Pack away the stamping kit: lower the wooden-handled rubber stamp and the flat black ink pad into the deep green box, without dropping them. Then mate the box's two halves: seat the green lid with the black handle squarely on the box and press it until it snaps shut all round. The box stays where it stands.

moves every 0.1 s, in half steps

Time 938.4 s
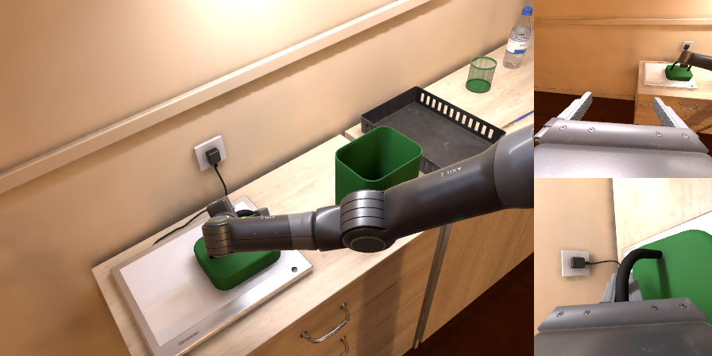C543 R455704438498559581537576446015e526653382 L453626256441550563577511563110e531636178

hold
hold
hold
R505476503
R509452504
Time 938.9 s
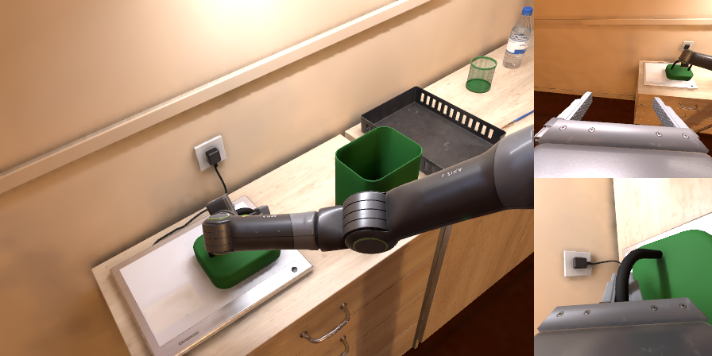C543 R455701439497559581537576446015e528654382 L452626256441550563577511563110e531636178

R521432512498500504500
R535420519497502505500
R550418525496502505500
R561422530496502505500
R568428534496500505500
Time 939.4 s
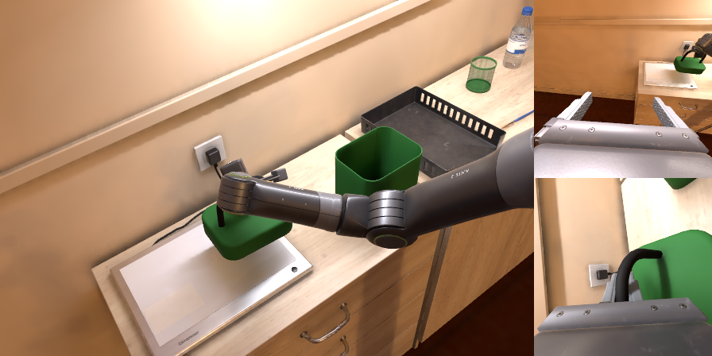C543 R467680444495562578533575443015e539663390 L453626256441550563577511563110e531636178

R571432537496500505500
R573436538496500505500
R576438540
R579440539499498502500
R581444540499498502500
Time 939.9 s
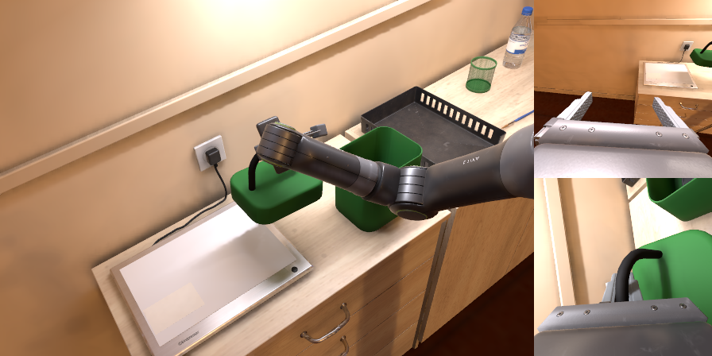C543 R487664454492564577532575442015e554664407 L453626256441550563577511563110e531636178

R585450541500498500500
R588456543501496498500
R591466542503496499500
R593474541503498497500
R598484541503500497500
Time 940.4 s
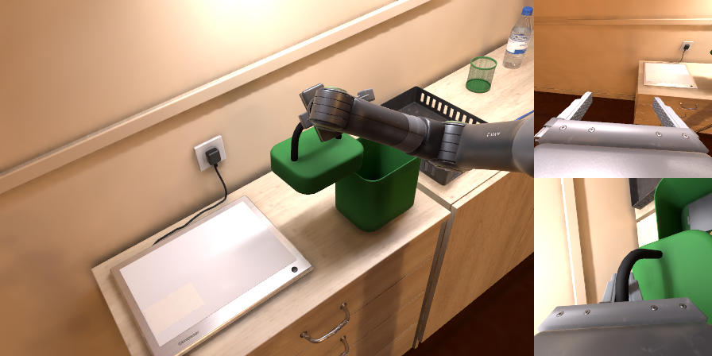C543 R511654465490562578535575444015e578656429 L453626257441550563577512563110e531637179

R598490541503500499500
R599498539503502497500
R600502537503504497500
R598504536503504495500
R594504535503504495500
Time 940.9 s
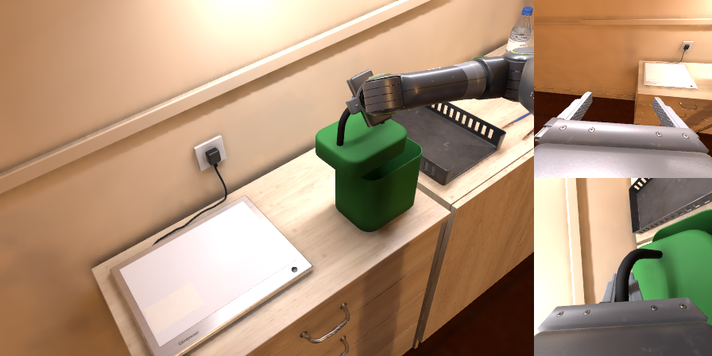C543 R537655476494560580536576446015e611627445 L453626257441550563577512563110e531637179

R574504525503504495500
R552502515502504496500
R530500507
R514498502
hold
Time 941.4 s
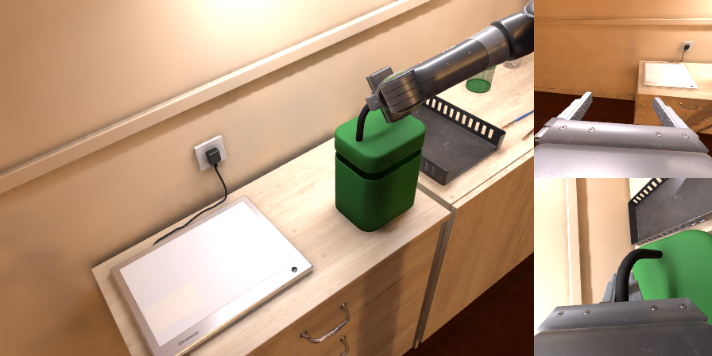C543 R547656479496559581537576446015e618602447 L453626257441550563577512563110e531637179

hold
hold
hold
hold
R503496497
R502496496
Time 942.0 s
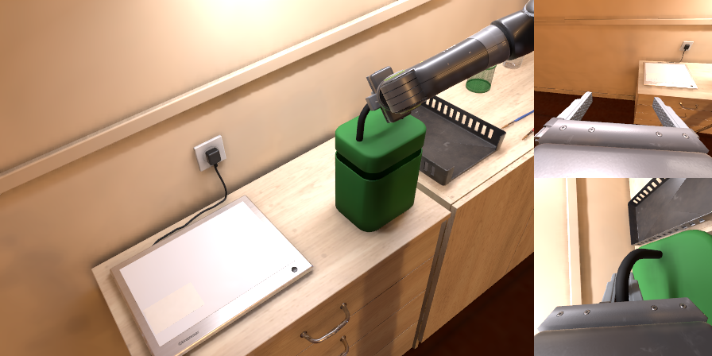C543 R547656479497559581537576446015e618601447 L453626257441550563577512563110e531637179

hold
hold
hold
R503514497
R502530496501498498500
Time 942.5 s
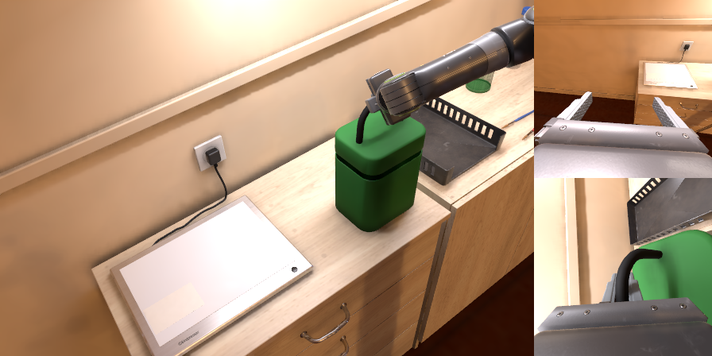C543 R547659479497559581537576446015e618606447 L453626257441550563577512563110e531637179

R501530498
R502522501
R501520503
R503530503
R503540508
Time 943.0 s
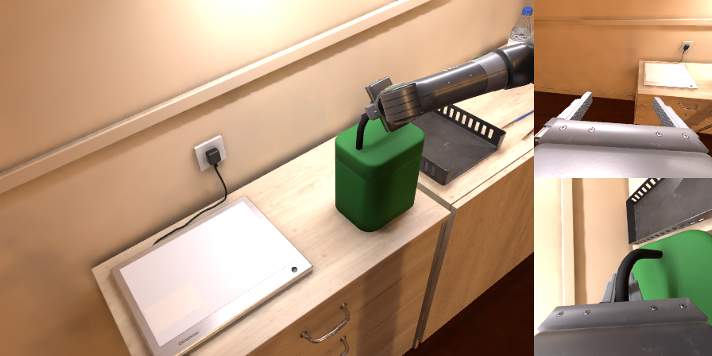C543 R547662479496558581538576447015e620619445 L453626255441549564577511563110e531637179

R502548510
R498504508
R498508510498500499500
hold
R504508500 L503496499
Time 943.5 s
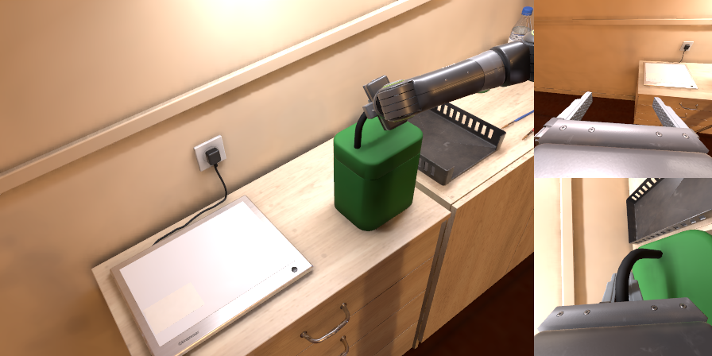C543 R546662480496559581538576447015e619617445 L453626256441550563577512563110e530638179

hold
R503506503 L504498502
R503504503
R503502503 L501500503
R504500502
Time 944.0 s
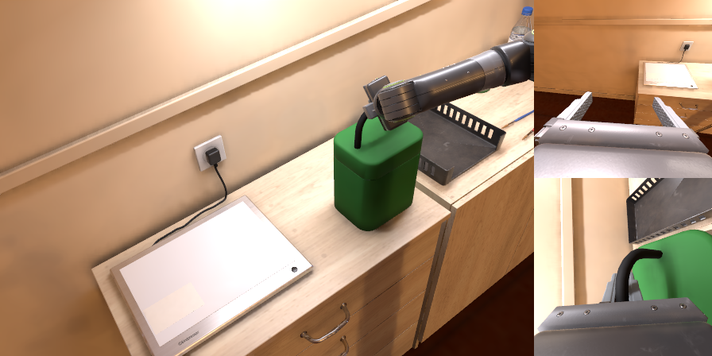C543 R546662480496559581538576447015e619617445 L453626256441550563577511563110e531637179

R504498502
R504496500
R504492500
R505488498501500503500
R504488495
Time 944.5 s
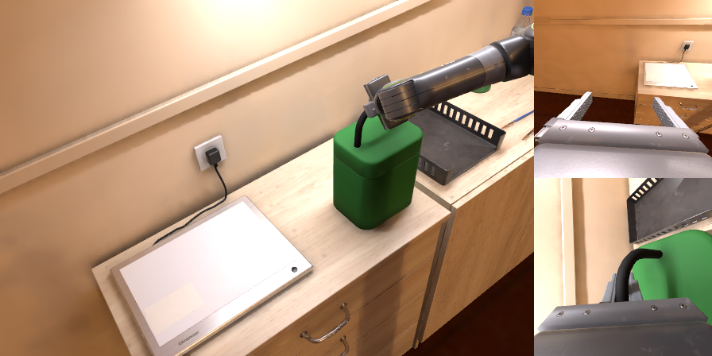C543 R546662480496559581538576447015e619614446 L453626257441550563577512563110e531637179

R505490494
hold
hold
hold
R505502494500502500500
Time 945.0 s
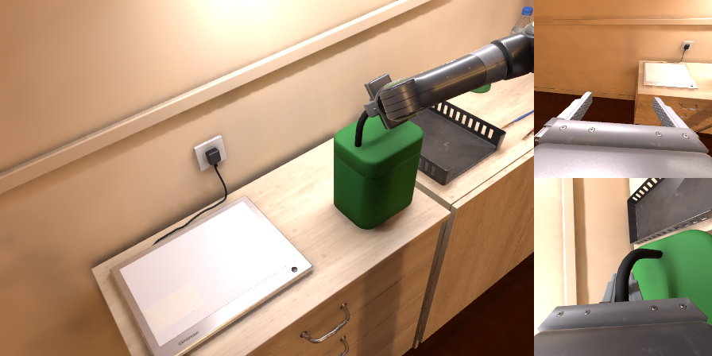C543 R546661480496558581537576447015e620613446 L453626257441550563577512563110e531637179

R509506491
R508504493
hold
hold
R503502497
hold
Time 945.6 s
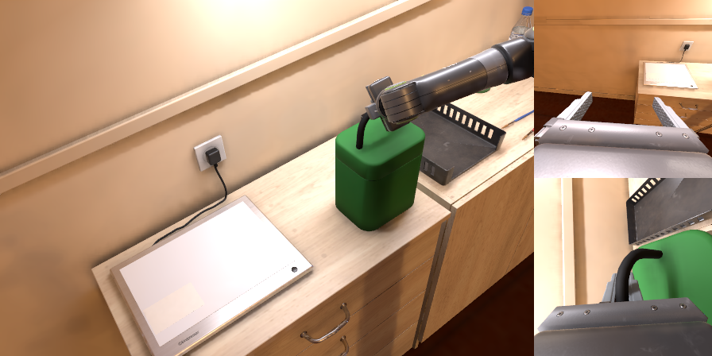C543 R547662479496558581538576447015e620615446 L453626257441550563577512563110e531637179

R503502497499500502537 L503498499
hold
hold
hold
hold
hold
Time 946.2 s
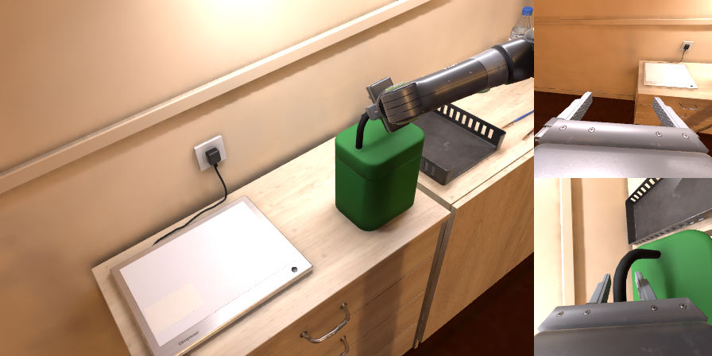C543 R547662479496558581537576447051e620615445 L453626257441550563577512563110e531637179

hold
hold
R503494495
R505484480
R505470460
R506454439
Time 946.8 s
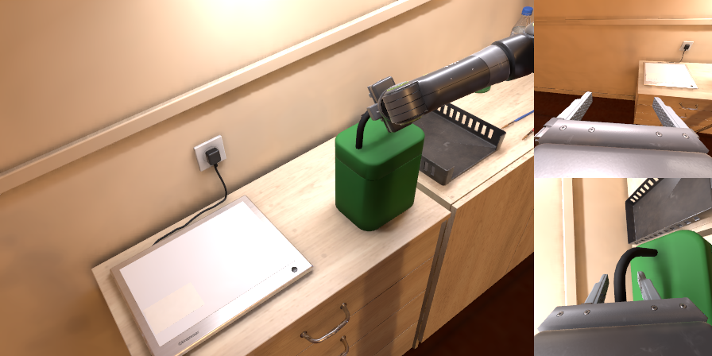C543 R547659475496558581537576447052e619612446 L453626257441550563577512563110e531637179

R507444424
R506440419497500501500
R507440422497498501500
R508448435497496503500
R508462453497496503500
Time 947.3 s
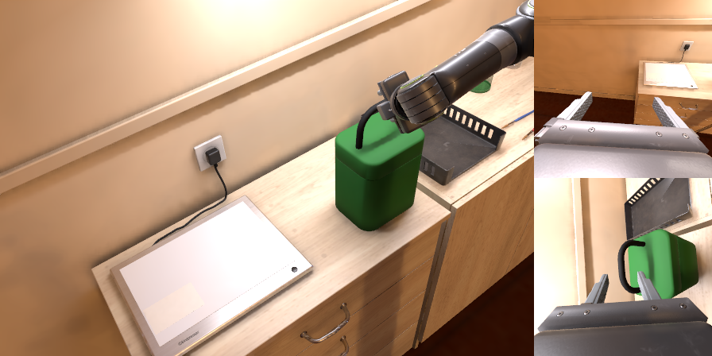C543 R548645455494560580537576446052e614602448 L453626256441550563577512563110e531637179

R507480475
R506492492
hold
hold
hold
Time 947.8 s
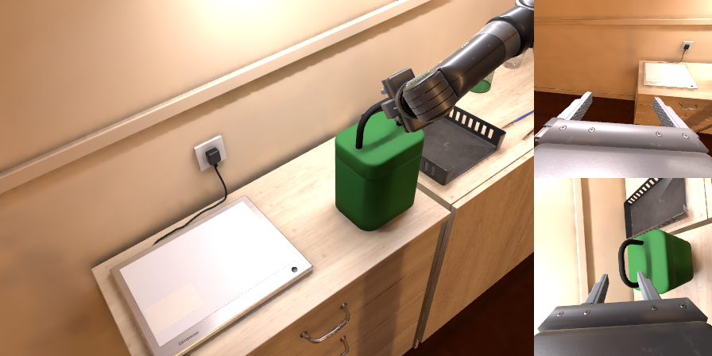C543 R548642451493560579537576446052e613600448 L453626257441550563577512563110e531637179

hold
R504500502
hold
hold
hold
hold
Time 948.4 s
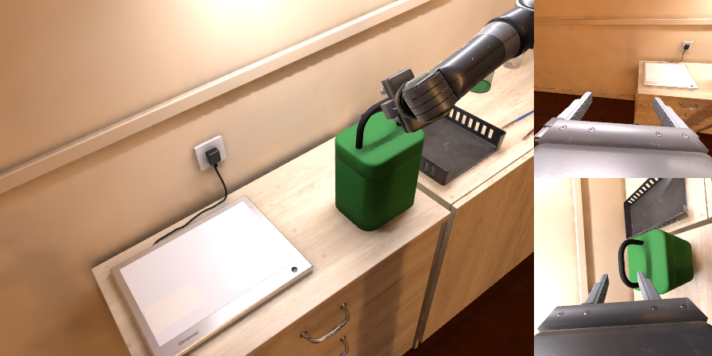C543 R548642451493560579537576446052e613600448 L453626257441550563577512563110e531637179

hold
hold
hold
hold
hold
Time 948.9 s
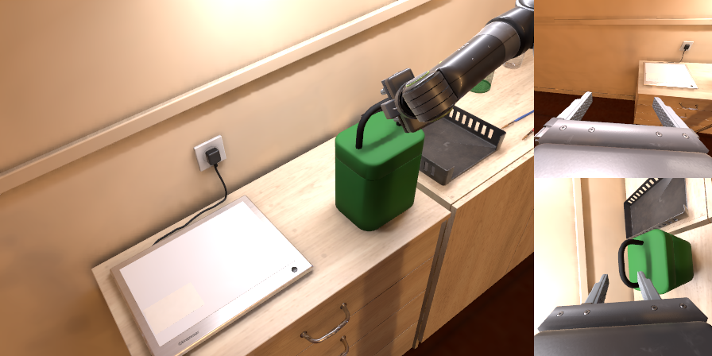C543 R548642451493560579537576446052e613600448 L453626256441550563577512563110e531637179

done
